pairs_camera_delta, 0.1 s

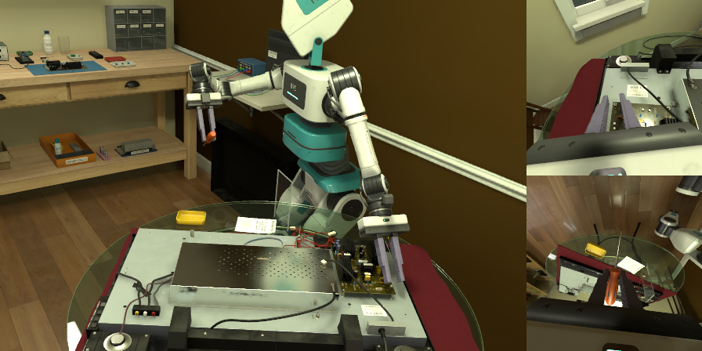R -201 -137 1801, 15 98 -14, 93 -10 35, 26. L 346 271 1298, 12 94 -33, -97 4 -23, 26. Base. Camera 888, 6 -91 -42

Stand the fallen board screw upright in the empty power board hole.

R: position x=+0 y=+0 z=+0 rotation rx=-0.1 ry=-0.1 rz=-0.1 grip=-25 | L: position x=+1 y=-6 z=-1 rotation rx=+0.0 ry=-0.1 rz=+0.0 grip=+1 | base forward=+0 left=+0 turn_left=+0.0
